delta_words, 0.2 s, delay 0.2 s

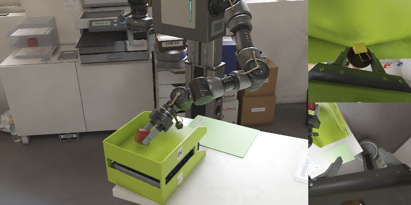R -74 420 1336, 0 100 0, -74 0 67, 110. L -71 676 1006, -72 59 -38, 31 -23 -93, 61. Camera 845, -2 46 89, 100 4 0

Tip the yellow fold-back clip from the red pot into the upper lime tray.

R right 0 L right 0 tipaway 10 ccw 8 tipleft 9 close 10
